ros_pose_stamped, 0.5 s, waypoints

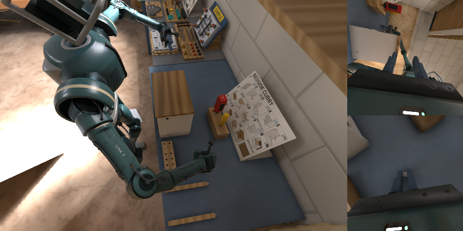R 499 -312 844, 18 46 -87, 94 -35 1, 12. L 420 309 1101, 13 -99 2, -1 2 100, 42. Base. Camera 283 -579 1712, 9 52 -85, 99 -16 1
right_pose: {position: {x: 0.4989, y: -0.3117, z: 0.8442}, orientation: {x: -0.793, y: -0.553, z: -0.213, w: 0.143}}
right_gripper: {position: 0.0124}
left_pose: {position: {x: 0.4202, y: 0.3087, z: 1.1009}, orientation: {x: 0.700, y: 0.043, z: 0.049, w: 0.711}}
left_gripper: {position: 0.0418}
base: {forward: 0.0000, left: 0.0000, turn_left: 0.000}

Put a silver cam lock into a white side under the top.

right_pose: {position: {x: 0.4827, y: -0.3135, z: 0.8985}, orientation: {x: -0.850, y: -0.470, z: -0.161, w: 0.174}}
right_gripper: {position: 0.0000}
